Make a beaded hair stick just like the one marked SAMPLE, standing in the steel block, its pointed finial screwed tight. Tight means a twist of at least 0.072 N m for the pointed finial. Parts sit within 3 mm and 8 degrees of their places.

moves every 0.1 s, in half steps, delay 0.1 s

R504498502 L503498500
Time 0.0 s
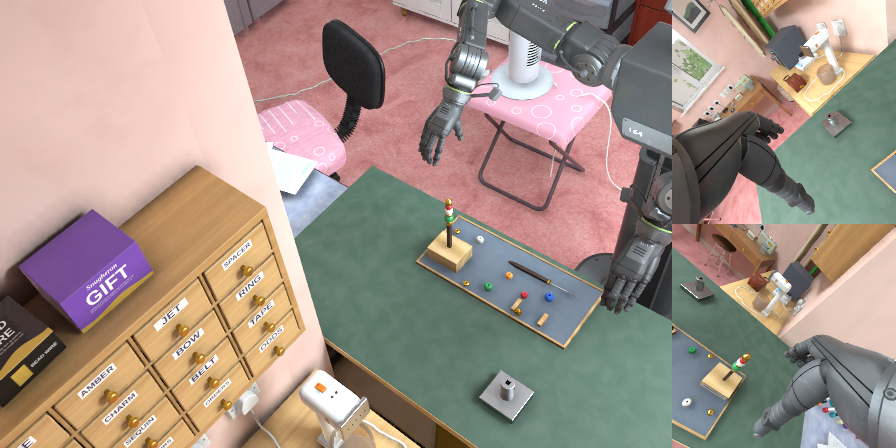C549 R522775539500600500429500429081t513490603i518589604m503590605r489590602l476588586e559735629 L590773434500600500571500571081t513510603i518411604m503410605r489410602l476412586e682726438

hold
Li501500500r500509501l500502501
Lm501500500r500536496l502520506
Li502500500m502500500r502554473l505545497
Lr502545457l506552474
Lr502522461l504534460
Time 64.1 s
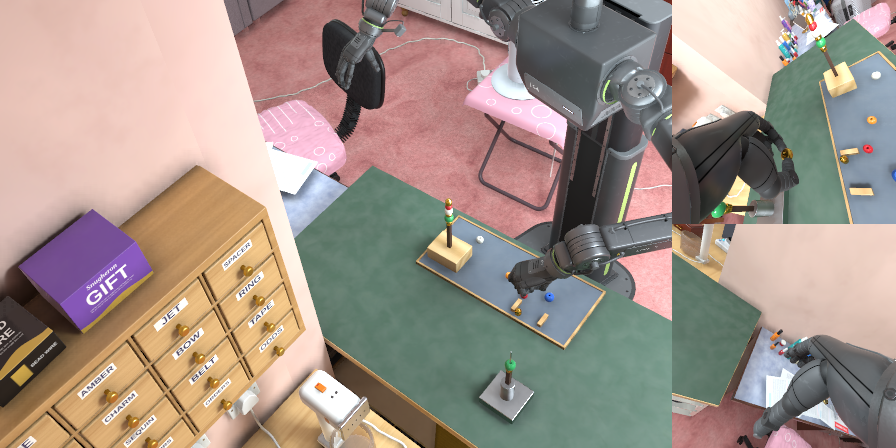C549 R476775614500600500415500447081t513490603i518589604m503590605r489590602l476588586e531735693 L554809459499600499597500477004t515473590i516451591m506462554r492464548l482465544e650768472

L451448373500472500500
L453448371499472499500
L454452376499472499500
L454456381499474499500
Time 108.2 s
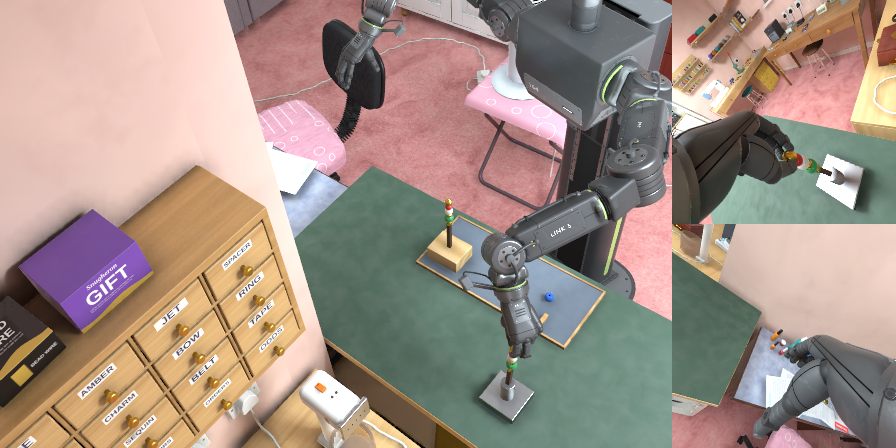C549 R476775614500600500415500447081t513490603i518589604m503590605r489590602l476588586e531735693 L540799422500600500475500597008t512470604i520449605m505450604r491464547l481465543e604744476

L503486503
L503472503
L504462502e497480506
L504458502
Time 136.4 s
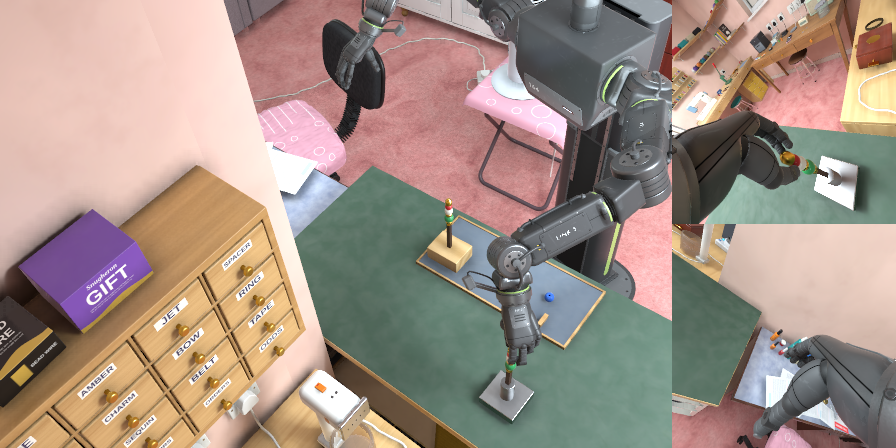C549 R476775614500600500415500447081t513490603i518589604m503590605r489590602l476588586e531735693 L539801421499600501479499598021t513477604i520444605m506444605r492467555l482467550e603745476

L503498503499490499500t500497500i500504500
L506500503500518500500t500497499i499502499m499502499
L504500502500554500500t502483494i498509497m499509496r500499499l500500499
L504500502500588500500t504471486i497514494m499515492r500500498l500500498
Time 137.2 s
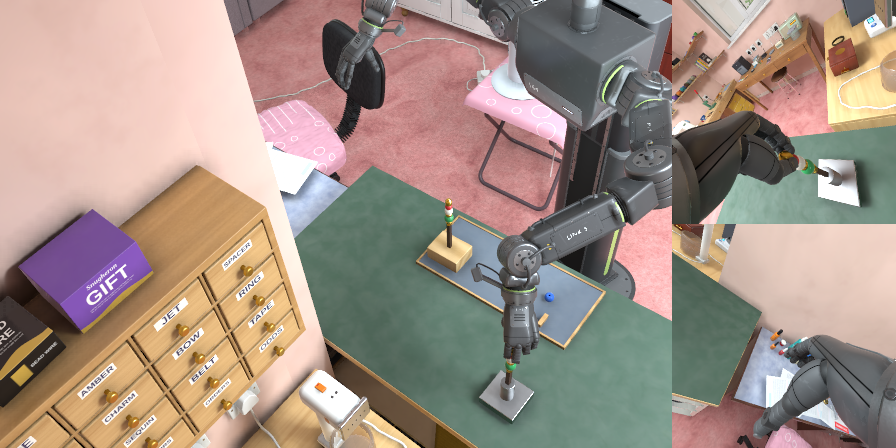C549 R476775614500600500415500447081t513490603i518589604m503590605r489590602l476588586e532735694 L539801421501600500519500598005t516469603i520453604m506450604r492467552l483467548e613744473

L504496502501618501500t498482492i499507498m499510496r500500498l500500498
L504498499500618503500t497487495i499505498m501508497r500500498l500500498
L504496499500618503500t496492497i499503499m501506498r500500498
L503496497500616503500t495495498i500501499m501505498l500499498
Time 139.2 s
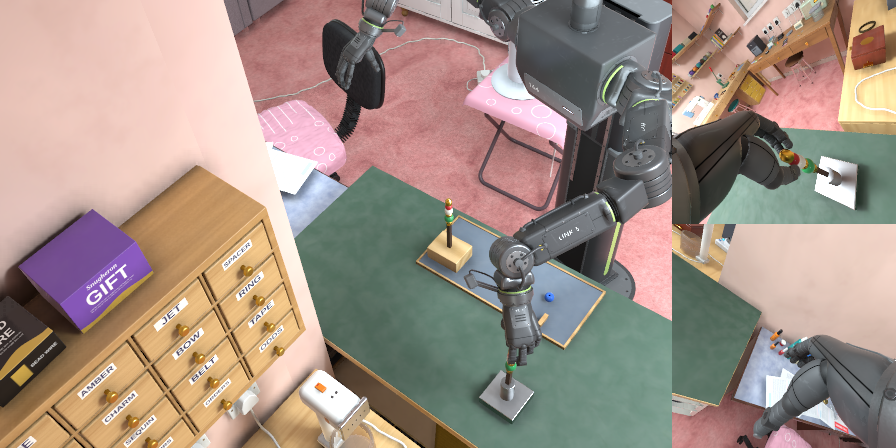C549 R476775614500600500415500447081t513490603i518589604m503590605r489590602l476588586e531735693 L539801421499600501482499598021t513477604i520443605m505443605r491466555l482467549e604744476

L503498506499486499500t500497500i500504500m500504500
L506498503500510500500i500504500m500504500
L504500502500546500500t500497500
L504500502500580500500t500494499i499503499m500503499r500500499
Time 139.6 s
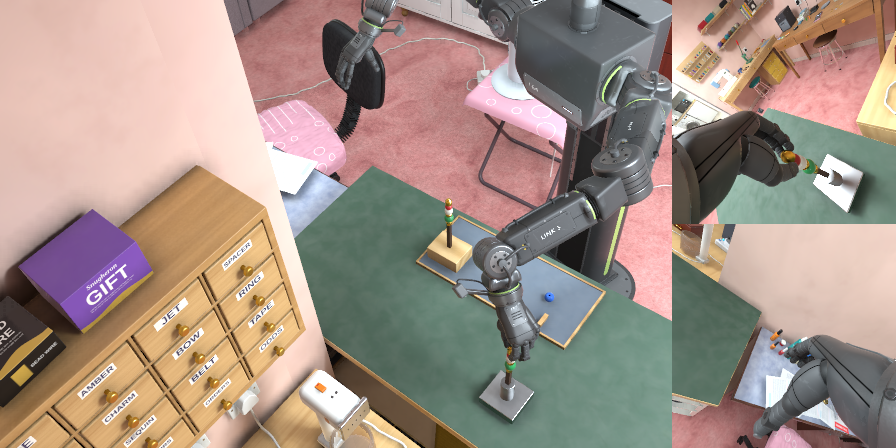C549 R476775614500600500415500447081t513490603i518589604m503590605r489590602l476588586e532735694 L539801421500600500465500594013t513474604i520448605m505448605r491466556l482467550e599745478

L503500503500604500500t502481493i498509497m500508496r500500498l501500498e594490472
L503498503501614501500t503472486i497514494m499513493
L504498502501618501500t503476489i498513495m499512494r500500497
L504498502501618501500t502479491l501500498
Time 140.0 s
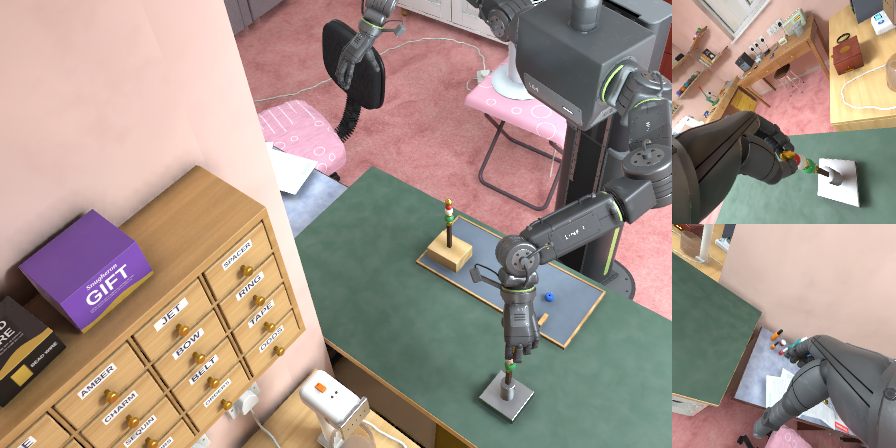C549 R476775614500600500415500447081t513490603i518589604m503590605r489590602l476588586e532735694 L539801421501600500515500599007t513470603i519450605m505451604r491466554l482467548e613744473

L504496502500618503500t501481492m500509496r500500498
L504498502500616503500t501483493i498510496m501507497r500500498l501500498
L504496499500616503500t500486495i499508497m501505498r500500498l500500498
L504496499500616503500t499490496i499507498m501504499r500500498
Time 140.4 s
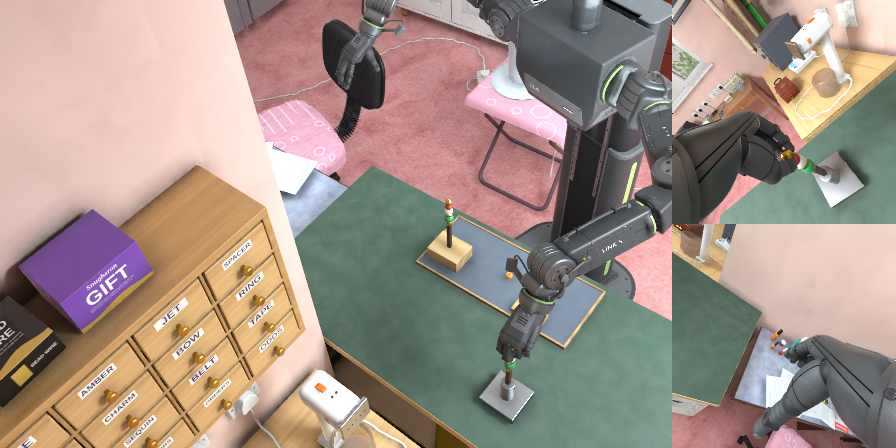C549 R476775614500600500415500447081t513490603i518589604m503590605r489590602l476588586e531735693 L539801422501600501574499568006t513470603i520450605m504452604r491466552l483467546e623748470

L503496497500618503500t499492497i499506498m500503499r500500498l500500498
L501498499500608503500t499494498i499504499m500502499l500500499
L500498503501576504500t500498500i500501500m500501500r500500501l500500501
Lt501500500i500499500m500500499
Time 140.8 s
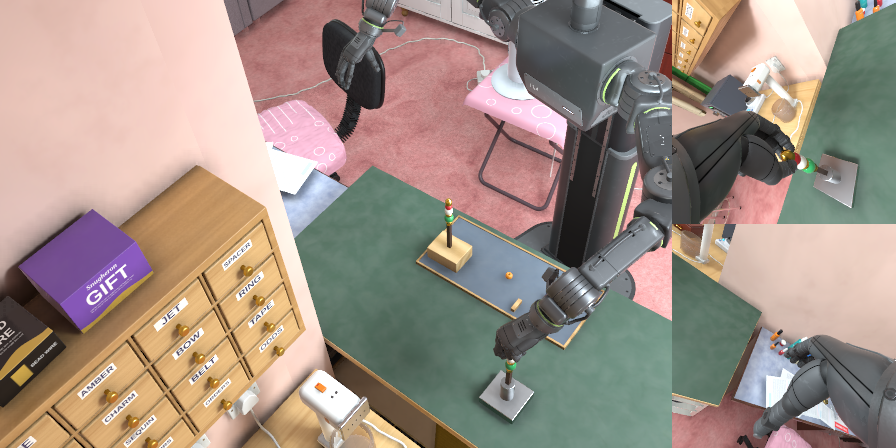C549 R476775614500600500415500447081t513490603i518589604m503590605r489590602l476588586e532735693 L540801421502600500600498509008t513471604i520450605m505451605r492466549l482467544e617755471

L503498506500516503500t501501500i500498500m500499500
Lt500501500i500498500m500498500
Lt500502500i500497500m500497500
Lt499505500i500495500m500494500r500500501l501500501
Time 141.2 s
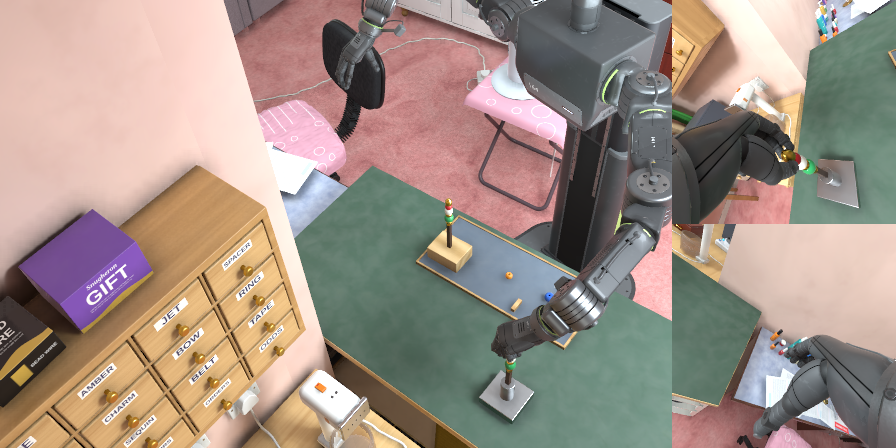C549 R476775614500600500415500447081t513490603i518589604m503590605r489590602l476588586e532735694 L540801421500600500600500491012t514473604i520448605m505449605r492466551l482467546e611757472

Lm500494500r500500502l500500501
Lr500499503l500500503
Lt500502500l500500503
L503498503500486500500i499501500m500500501r500500502e516490496
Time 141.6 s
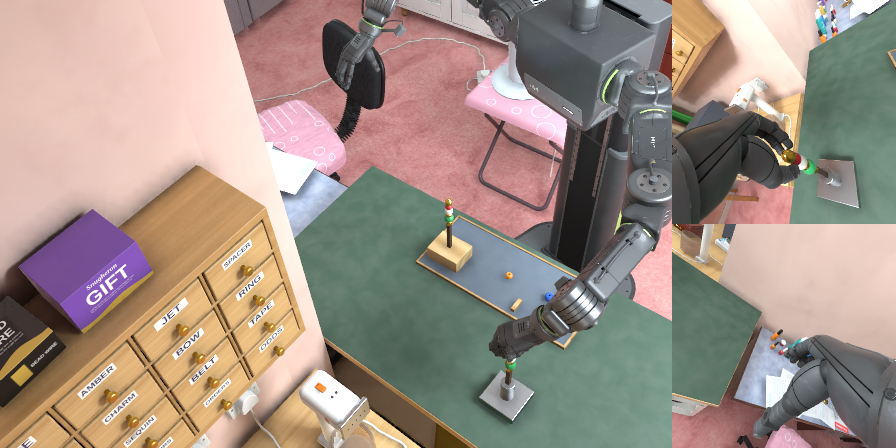C549 R476775614500600500415500447081t513490603i518589604m503590605r489590602l476588586e532735693 L539801421500600500600500491021t513477604i520443605m505443605r492466553l482467547e611757472

L503498503499450499500
L501500504499410499500r500500501l500500501
L501500507500382500500r500500501
L500500508500368503500
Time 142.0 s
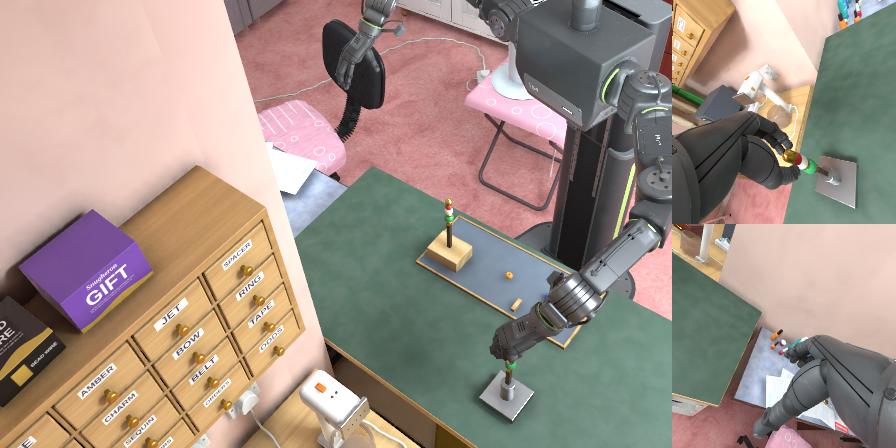C549 R476775614500600500415500447081t513490603i518589604m503590605r489590602l476588586e532735693 L540801421502600500599498514022t513478604i520444605m505443606r492466555l482467549e618754470

L498498507498362504500
L497496503498358504500
L497496500497358503500
L499496499496356501500
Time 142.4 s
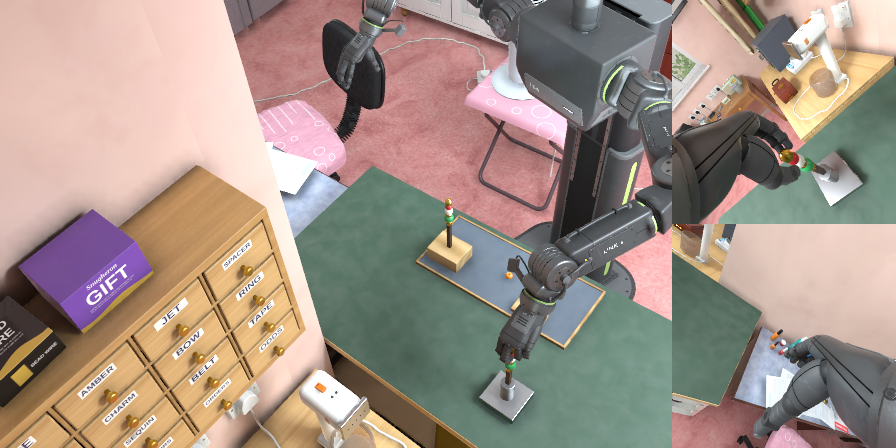C549 R476775614500600500415500447081t513490603i518589604m503590605r489590602l476588586e531735693 L539801422501600501562498579022t513478604i519444605m505443606r492466555l482467550e622747471

L501496499496356498500e377490533
L500496500496362498500t500498500i500503500m500504499
L500496503496402498500t500496500i500505500m500506499
L498496507m500506500
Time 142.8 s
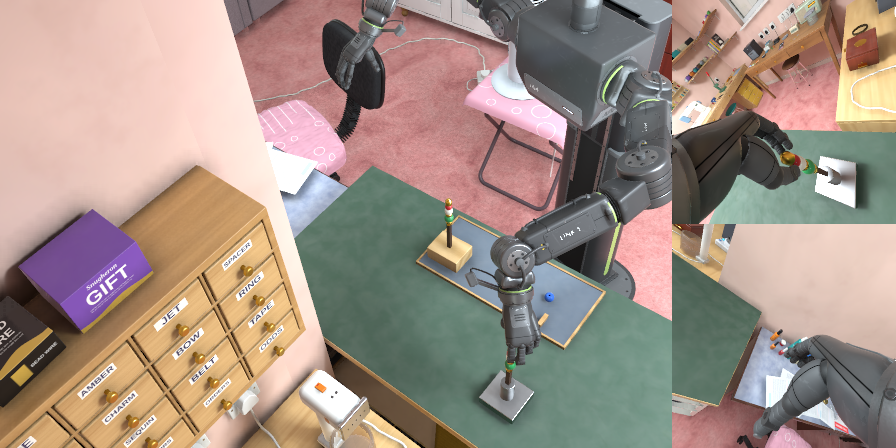C549 R476775614500600500415500447081t513490603i518589604m503590605r489590602l476588586e531735693 L539801421500600501486499599021t513478604i519444605m505444606r492466555l482467550e605745475

Lt499497500i500504500
L504498504501504499500t499497500
L506500500501538499500t500496499i500503499m500503498e531488490
L506500500500574500500t501487495i499507497m500507496r500500498l501500498
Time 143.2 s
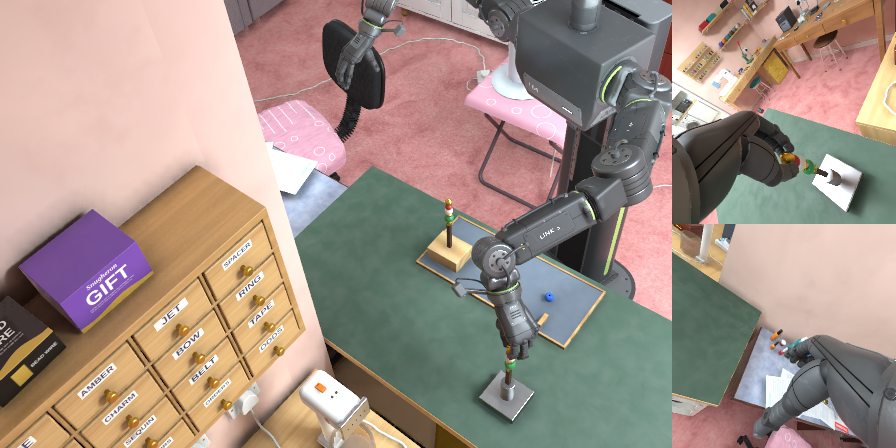C549 R476775614500600500415500447081t513490603i518589604m503590605r489590602l476588586e532735694 L539801422500600500465500593012t513474604i520449605m505449606r492466555l482467550e599746478

L506500500500602500500t501486495m500507496
L506498500501614501500i499506498m500507497r500500497
L506498500501616501500t501485495i499507498m499508497l501500498
L506498500501616501500t501482493i499509497m499509496r500500498
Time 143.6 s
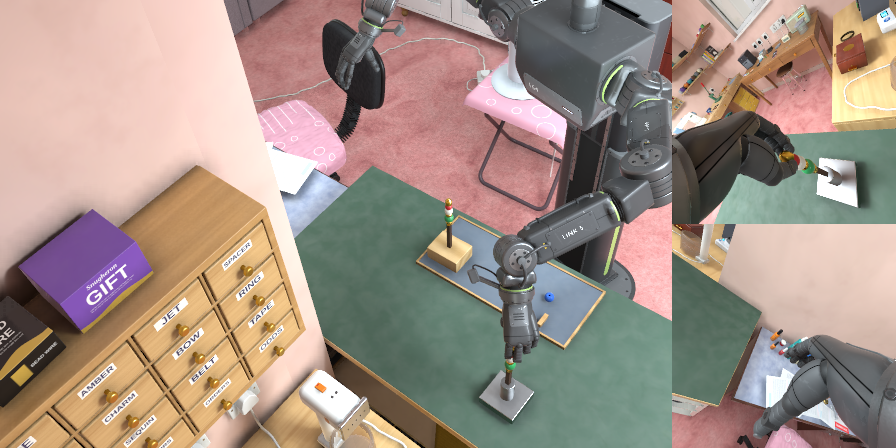C549 R476775614500600500415500447081t513490603i518589604m503590605r489590602l476588586e532735694 L539801421501600500512500599008t513471603i520451604m505450604r492466553l482467548e612744473

L504498502501616501500t501480492i498510496m499510496r500500498l500500498
L503498500500618503500r500500498l500500498
L504498499500618503500i498511496m500511495r500500498
L504496499500618503500t500484494i499510497m501509497r500500498l500500498
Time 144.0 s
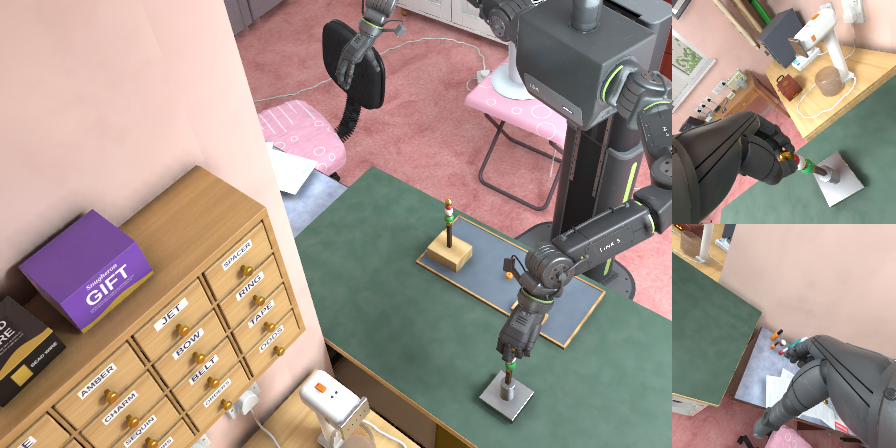C549 R476775614500600500415500447081t513490603i518589604m503590605r489590602l476588586e531735693 L539801422502600501571498570006t514470603i520452605m504451604r492466551l482467546e623749470

L504496496500616503500t499486495i499508497m501507497r500500498
L501496499500612503500t499490497i499505498m500505498
L500498503501582504500t500496499i499501499m499502499r500500501l500500501
L500498506501540504500t500499499i499500500m499501499
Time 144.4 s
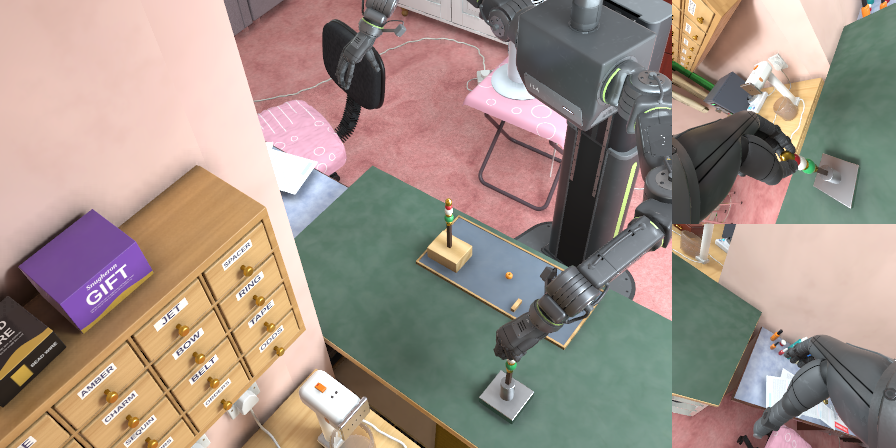C549 R476775614500600500415500447081t513490603i518589604m503590605r489590602l476588586e531735693 L540801420502600500599498512007t513472604i520452605m505451605r492466549l482467544e618755471

L503500506500478500500t500500499i500499500m499500499
L506498503499424499500i500499500m500499500e570472489
L506498503499386501500t500501500i500498500m500498500
L503498506498370504500t500503500i500495500m500495500
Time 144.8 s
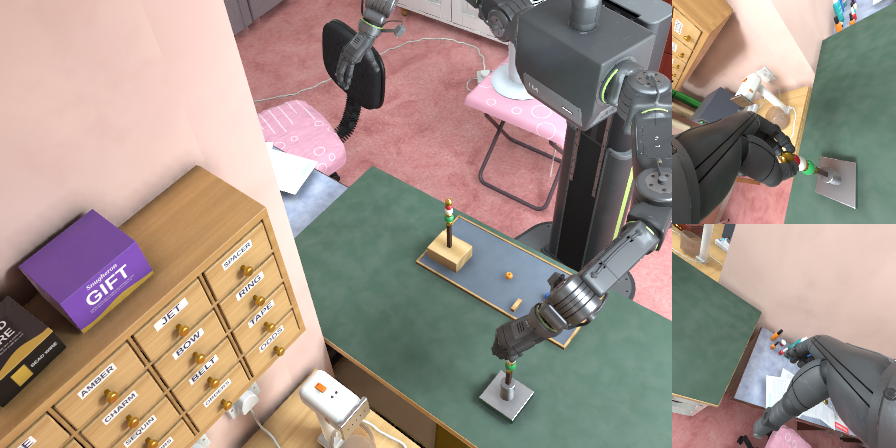C549 R475775614500600500415500447081t513490603i518589604m503590605r489590602l476588586e532735694 L539801421502600500599498510010t514473604i520451605m504450605r492466550l482467545e617756471

L498500507498364504500t500504500i500495500
L497498506498360504500t500502500e470456509
L496498501497358503500i500499500
L497496500496356501500e406470523
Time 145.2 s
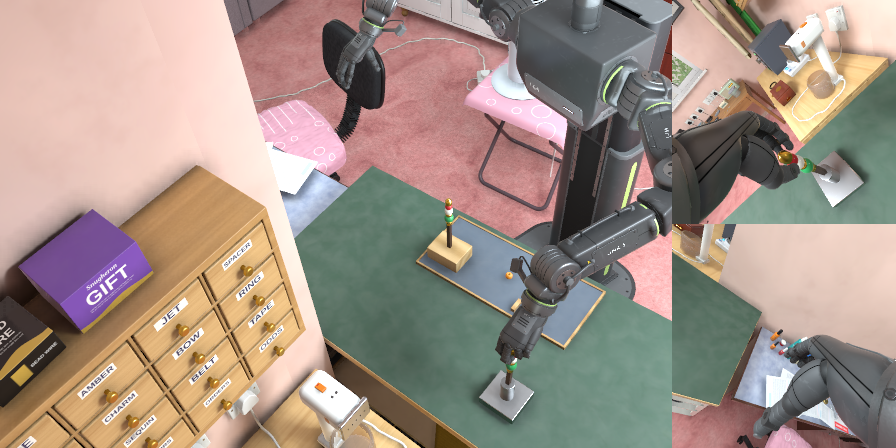C549 R476775614500600500415500447081t513490603i518589604m503590605r489590602l476588586e531735693 L540801421501600501565498576018t513476603i520446605m504445605r492466550l482467545e622748471

L499496499497356500500i500499500r500500501l500500501
L501494499497358500500t499501501i500500501m502500501r500500505l500500505
L501496501499394499500t499498501i500503501m502504501e387506541
L501498504499438499500t499497501i500504500
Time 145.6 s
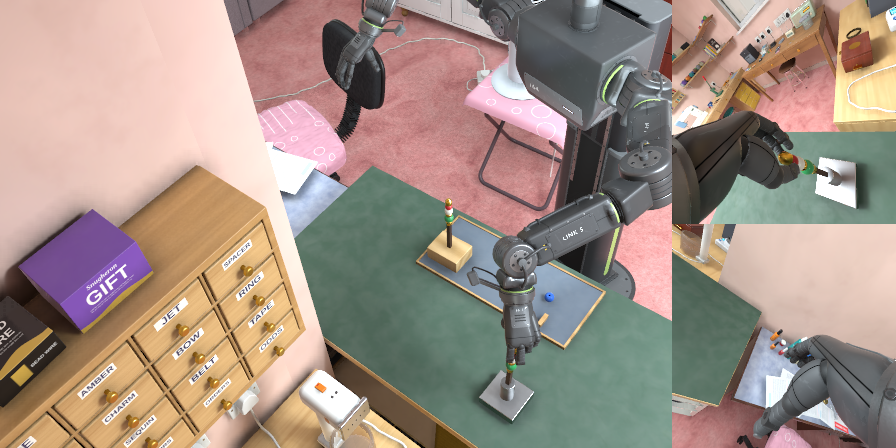C549 R476775614500600500415500447081t513490603i518589604m503590605r489590602l476588586e531735693 L539801421499600501489499599018t513476604i520445605m504445605r492466552l482467547e607745475

L503498506499478499500t500496501i500504500m500504500
L504498504499498499500t501493498i499505498m499504498
L506498503499532499500t501485495i498508497m499508496r500500498l500500498
L504500502501568499500t501484494i498508497m499509496l501500498
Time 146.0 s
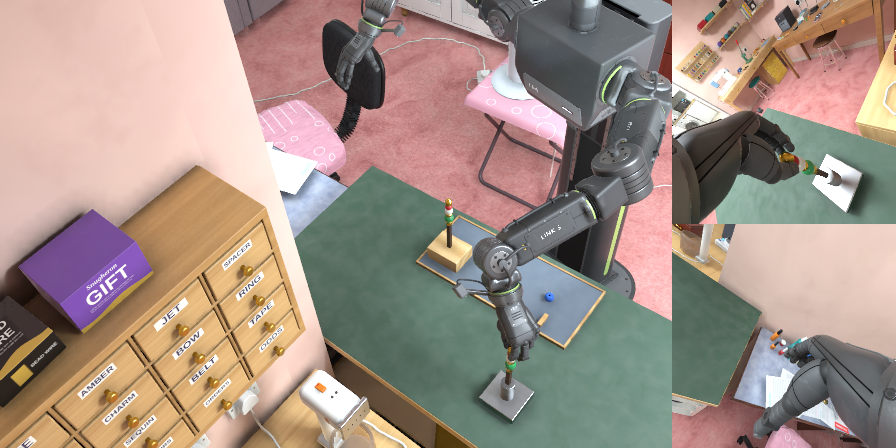C549 R475775614500600500415500447081t513490603i518589604m503590605r489590602l476588586e532735694 L539801421500600500464500593012t513473605i520450605m505449606r492466555l482467550e599745478

L504498502501598499500t501487495r500500497
L504498502501610501500t500486495m500509496l501500498
L503498503501616501500r500500498e591508477
L503498503500616503500t499487495r500500498l500500498
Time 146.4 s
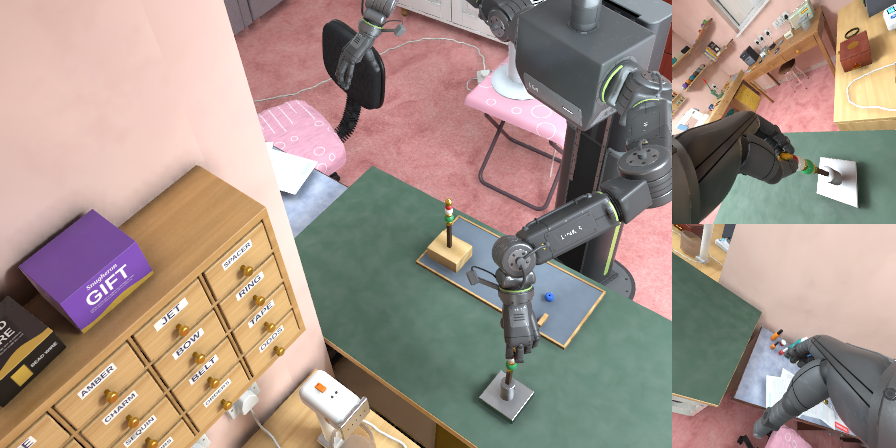C549 R476775614500600500415500447081t513490603i518589604m503590605r489590602l476588586e532735694 L539801421501600500509500600007t514470604i519452604m504450605r492466552l483467548e611744474

L503498503500618503500t498488496i500505499m500508497r500500498l500500498
L504498502500618503500t498489496i500504499m500507497r500500498
L504496499500618503500t498490496m500506497r500500498l500500498
L506496497500616503500t498493497i499502499m500505498r500500498
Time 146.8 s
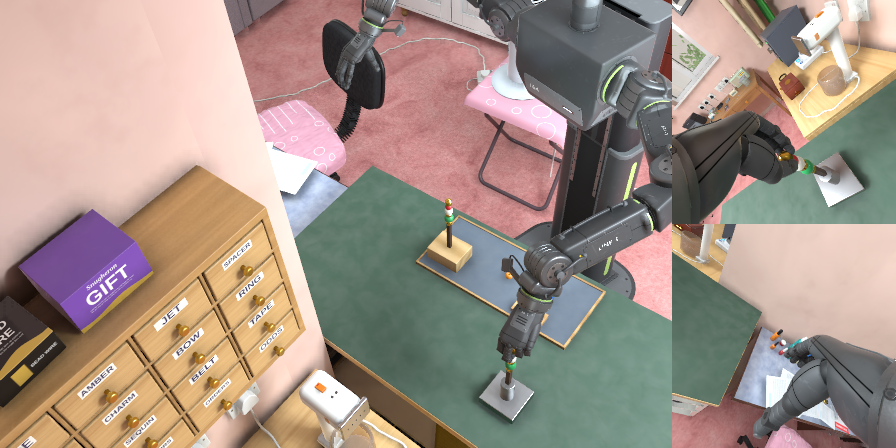C549 R476775614500600500415500447081t513490603i518589604m503590605r489590602l476588586e531735693 L539801422501600501569499573007t514471604i520453604m505450605r492466550l482467546e623747471

L504496496500616503500t498494498i500501500m500504498r499499498l500499498
L503496497500614503500t498495499i499500500m500504499
L501498501501590504500t499498500i500501500m500502500r500500501l501500500
L500498506501554504500t500499500i500501500m500500499l500501501
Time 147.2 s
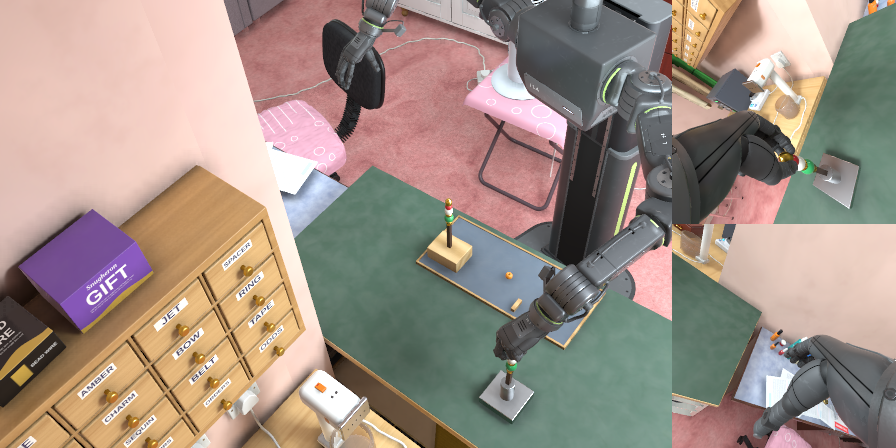C549 R476775614500600500415500447081t513490603i518589604m503590605r489590602l476588586e531735693 L540801421502600500599498515009t513472604i520452605m505449605r492466548l482466544e619755470

L503498506500524503500t500500499i500500499m500499500
Lt500501499i500498499m500498499
L503498503t500502500i500497500m500498500
Lt500505500i500495500m500496500
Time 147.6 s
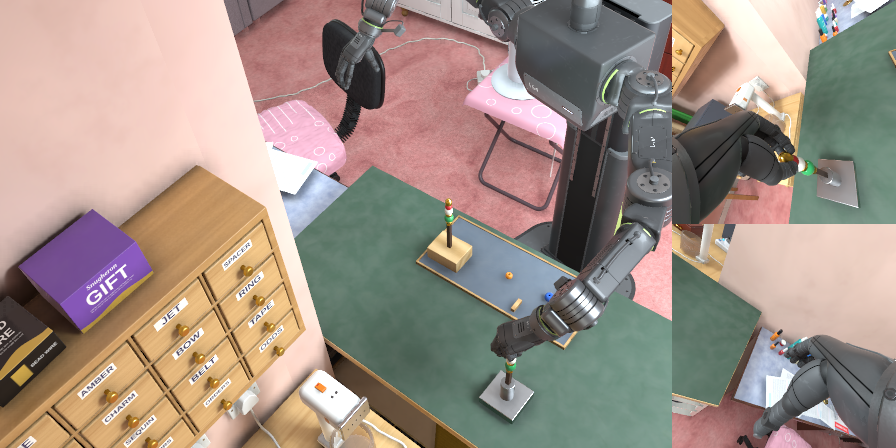C549 R476775614500600500415500447081t513490603i518589604m503590605r489590602l476588586e531735694 L540801421500600500600500491011t513473604i520451604m505447605r492466549l482467545e612757472

Li500493501m500496500r500500503l500500502
hold
Lr500501503l501501503
L504498502500498500500r500500502l500500501
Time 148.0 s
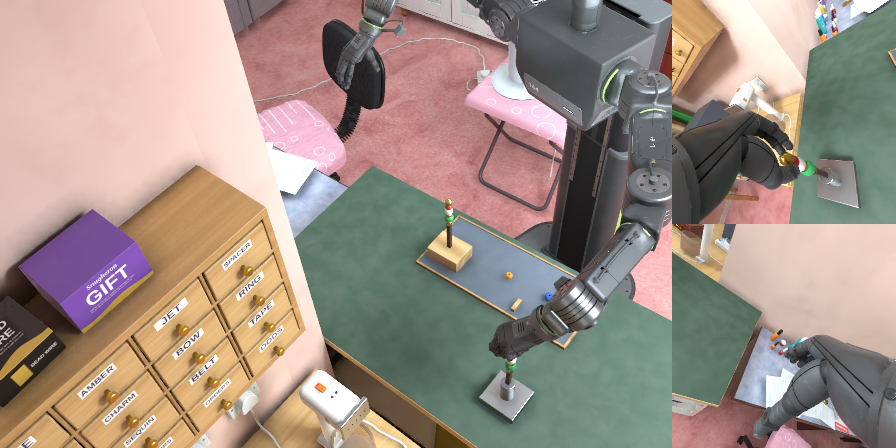C549 R476775614500600500415500447081t513490603i518589604m503590605r489590602l476588586e531735693 L539801421500600500600500491021t513477604i520445605m505443605r492466551l482467546e611757472

L503498500500464500500l500500501e540484493
L503498500499422499500t500500501r500500502l500500501
L503500503500386500500
L503500506500368503500r499500502l500500502
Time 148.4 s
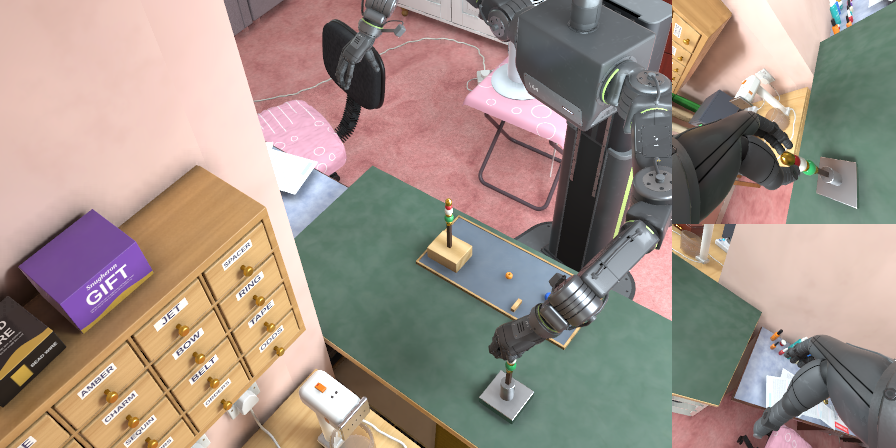C549 R475775614500600500415500447081t513490603i518589604m503590605r489590602l476588586e532735693 L539801420502600500600499508022t513478604i520444605m505443605r492467553l482468548e616755471

L501498507498362504500
L498498504498360504500
L496496501497358503500
L499496499496356501500
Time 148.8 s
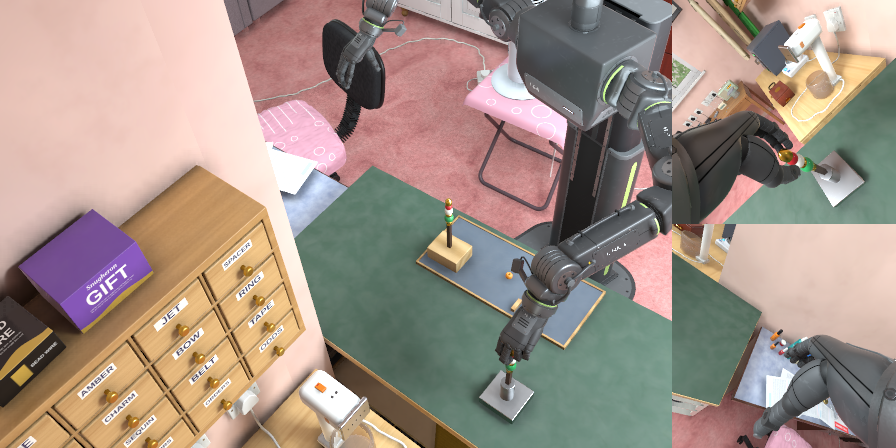C549 R476775614500600500415500447081t513490603i518589604m503590605r489590602l476588586e531735693 L540801421501600501566498575022t513478605i520444605m505443605r491467555l482468549e622747471

L499496499496356501500
L501496499496358498500t500498500m500501500e366502541
L501496501499390499500t500494500i500504500m500505500
L501496504499434499500
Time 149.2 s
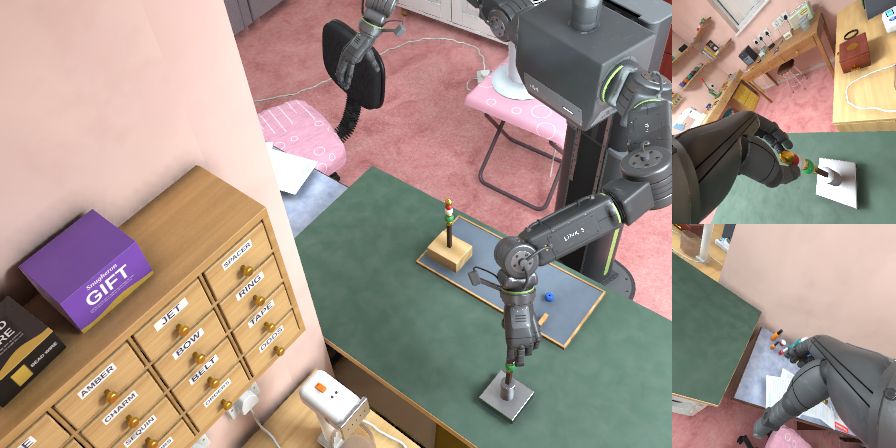C549 R476775614500600500415500447081t513490603i518589604m503590605r489590602l476588586e531735693 L539801420499600501491499600021t513477605i520444605m505443605r491467555l482468550e607745475

L503498503499474499500i500505500m500505500
L504500502499496499500t500497499i500501500m500501500
L504500502499528499500t501488496i499505499m500505498r500499499l501499499
L503500503501564499500t501482493i499507497m500508496r500500497l501499498
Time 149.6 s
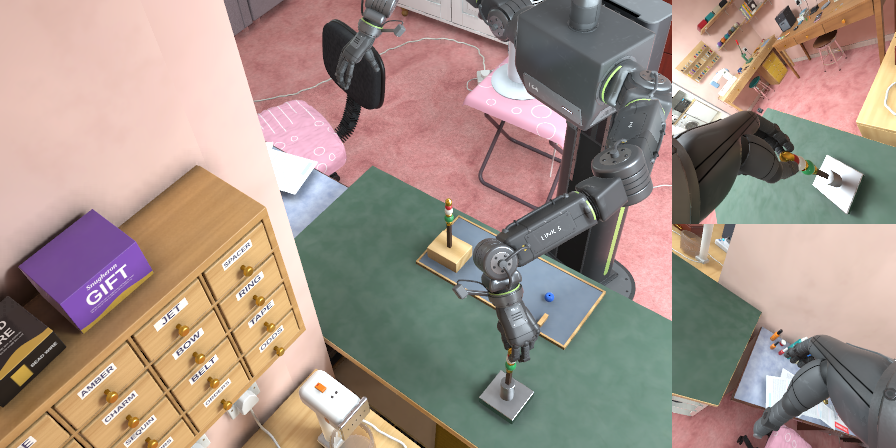C549 R475775614500600500415500447081t513490603i518589604m503590605r489590602l476588586e532735694 L539801421500600500464500593012t513472605i520448605m505448605r491467555l482468550e599745478

L504498504501594499500t500489496i499504498m500506497e589488471
L505498506501610501500t500490496i499504498m500507497r500500498l501500498
L505498506501616501500t500487495i499505498m499508497r500500498l500500498
L504498504501618501500t500482493i499508498m499510496r500500498
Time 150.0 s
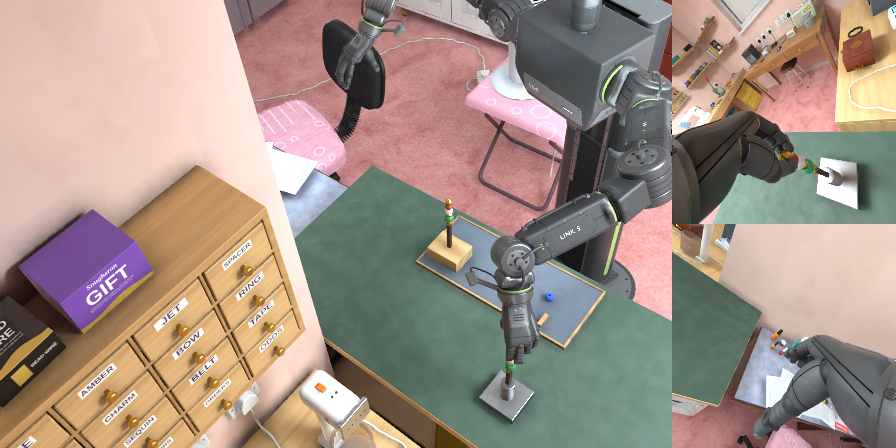C549 R476775614500600500415500447081t513490603i518589604m503590605r489590602l476588586e532735694 L539801421501600500507500600008t514469604i519449604m506448605r491467553l482467547e611744474

L504498502500618503500t501478490i499511497m499512495r500500498l500500498e566524485
L503496500500618503500t501476489i499511496m500512494r500500498
L504496499500616503500t500479490i499509496r500500498l500499498
L503496497500616503500t498482492i498507497m500510496r500499498
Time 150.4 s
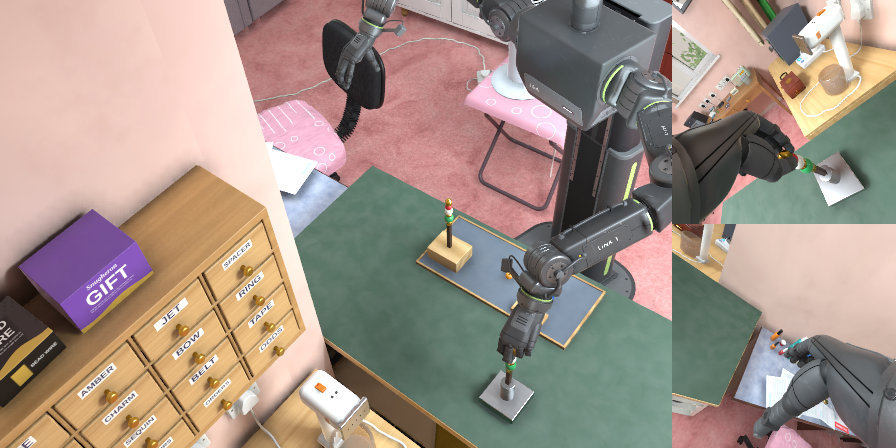C549 R476775614500600500415500447081t513490603i518589604m503590605r489590602l476588586e531735693 L539801422501600501568499573005t515467603i520451604m505448605r491467551l482467545e623747471

L503496497500616503500t498485494i499505498m500509497r500499498
L503496497500616503500t497488496i499503499m500507498l500500499
L501496501501592504500t499495498i500502499m500503498
L501498504501556504500t500499500i500501500m500501500r500501501l500500501
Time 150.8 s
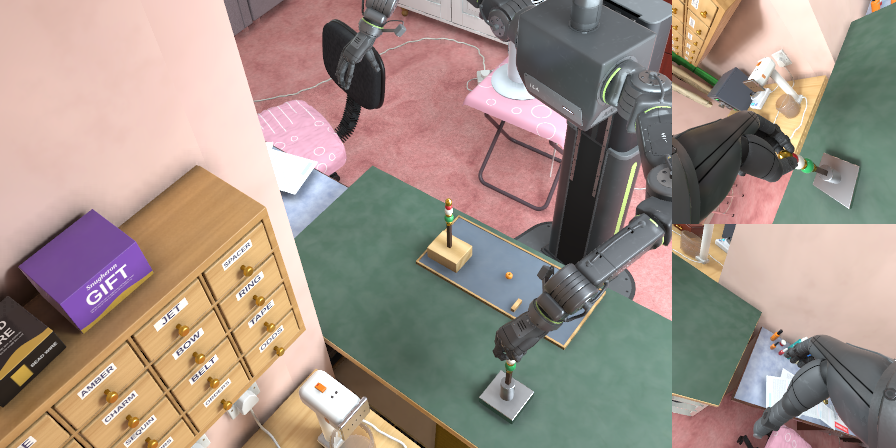C549 R476775614500600500415500447081t513490603i518589604m503590605r489590602l476588586e532735693 L540801421502600500599498517006t515468604i520451604m505448605r492466548l482466544e619754470

L501498504500496503500t501500500i500500499m500500499l500500501
L504498504500438500500t500501500i500499500m500499500e560474490
L504498504500396500500t500501499i500498499m500498499
L504498507499374501500t500503499i500496500m500497499
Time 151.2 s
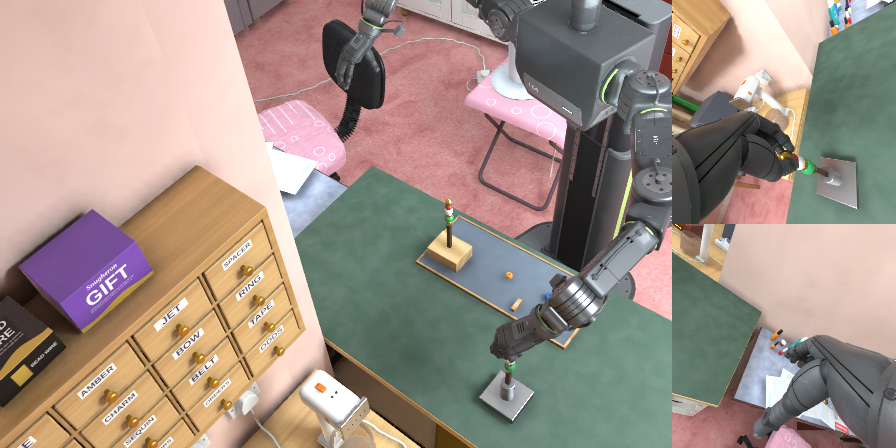C549 R475775614500600500415500447081t513490603i518589604m503590605r489590602l476588586e531735694 L539801421501600500600499506009t515470604i520450604m505447605r492467549l481466544e616756471

L501500507498364504500m500497499
L497498506498360504500m500497500
L496498501497358503500t500503501m500499501r500500501l500500501
L496496498496358501500t499504501i500499501m500501501r500500502l501501502
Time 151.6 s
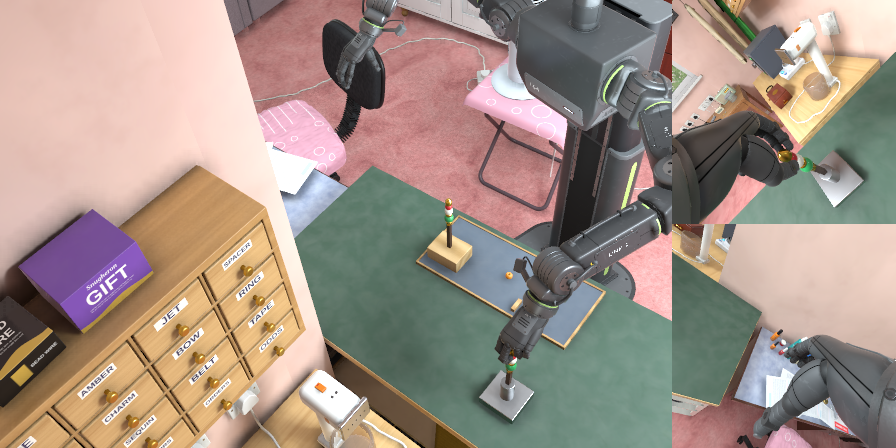C549 R476775614500600500415500447081t513490603i518589604m503590605r489590602l476588586e531735693 L540801421501600501569498572015t515473603i520446604m505443604r492467549l481466544e623747471

L499496499497356500500t498504501i500498501r500499504l501501503
L501496499497356500500m500501500l500500502e367502537
L500496503497380500500t498496500i499503500m500504500r500500504l500501504
L500496506497426497500m500505500r500500503
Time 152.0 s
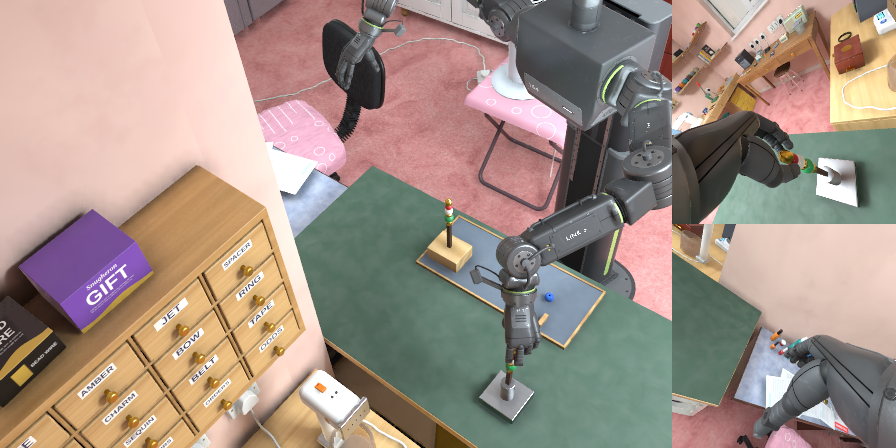C549 R476775614500600500415500447081t513490603i518589604m503590605r489590602l476588586e531735693 L539801421499600501495499600020t514477604i520445605m505444605r492466553l482467547e608744474

Li500504500
L504500504500492497500t500499500i500499500m500501500
L506500500500520500500t502486495i499505498m500506497r500500499l501499499
L504500502500558500500t502479492i498509497m500509496r500500497l501500498
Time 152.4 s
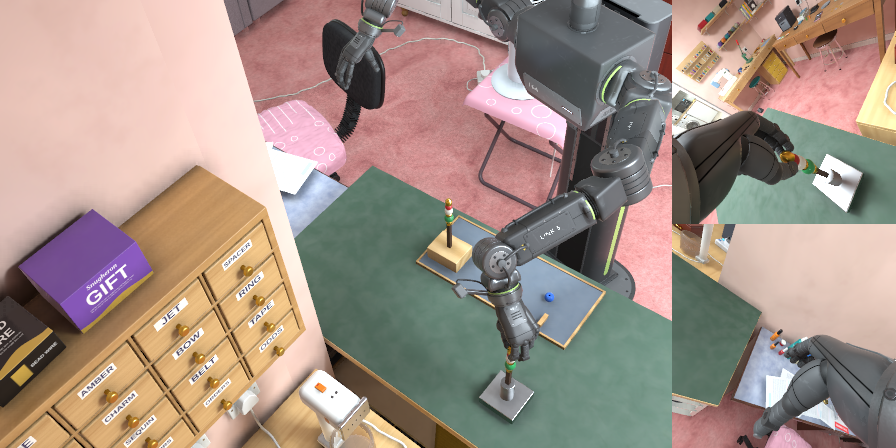C549 R475775614500600500415500447081t513490603i518589604m503590605r489590602l476588586e532735694 L539801421500600500464500593012t512473604i520448605m505448605r492466556l482468550e598745478

L504498502500590500500t501485495i499507498m500508497
L504498502500608500500t501485494i499509497m499509496l501500498e597494472
L506498503501614501500t501483493i499510497m499510496r500500498l501500498
L504498502501616501500t502481492r500500498
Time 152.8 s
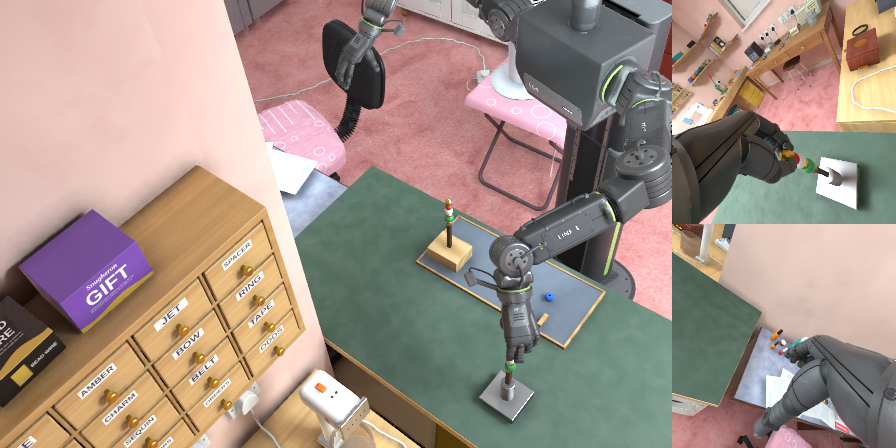C549 R476775614500600500415500447081t513490603i518589604m503590605r489590602l476588586e532735694 L539801421501600500504500600007t513469603i520449604m505449605r492466553l483468548e610744474

L504498502501618501500t502479491i498511497m500510496r500500498l500500498
L503498500500618503500i498511496m500510495r500500498l500500498e550528489
L503498500500618503500t501480491r500500498
L504498499500616503500t500484494i498508497m500507497r500500498l500499498
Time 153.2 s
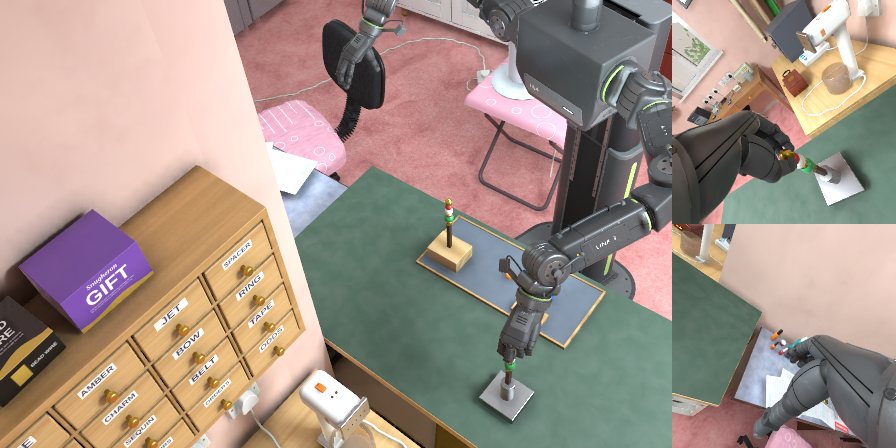C549 R476775614500600500415500447081t513490603i518589604m503590605r489590602l476588586e532735693 L539801422501600501565499576006t513469604i520450605m505450604r492466551l483467546e622747471

L503496497500616503500t500488495i499506498m500505498r500499498
L503496497500618503500t500490497i499505499m500504499
L501498501501600504500t500495498i500503499m500502499
L501498504501564504500t500499500i500501500m500501500r500501501l500501501
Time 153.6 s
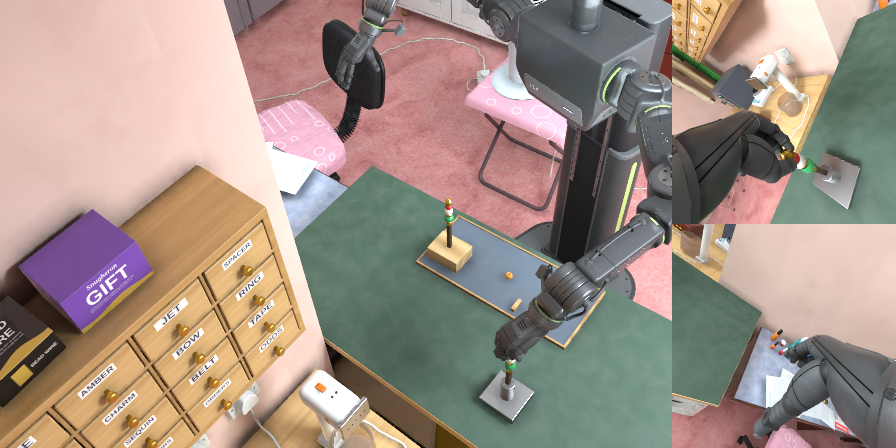C549 R476775614500600500415500447081t513490603i518589604m503590605r489590602l476588586e531735693 L540801421502600500598498520007t513469604i520449605m505450605r492466548l482466544e619754470

L503498506500532503500t500501500i500499500m500500499
Li500498500m500499500
L503498503t500501499m500498499
Lt500502500i500497500m500497500
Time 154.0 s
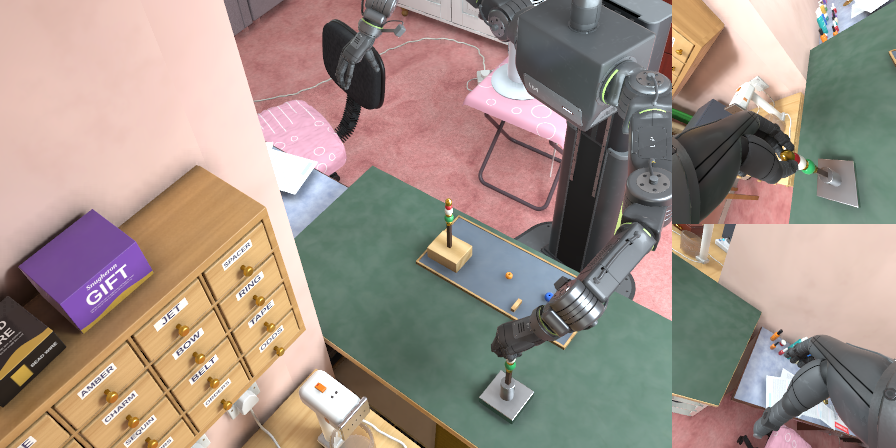C549 R476775614500600500415500447081t513490603i518589604m503590605r489590602l476588586e532735694 L540801421500600500600500491011t514472604i520448605m505449605r492467549l482467545e612757472

Lt499507500i500495500m500494500r500500502l500500501
Ll500500502
Li500498500m501497500r500499504l500500503
L503498503500492500500t500501500m501500500l500500502
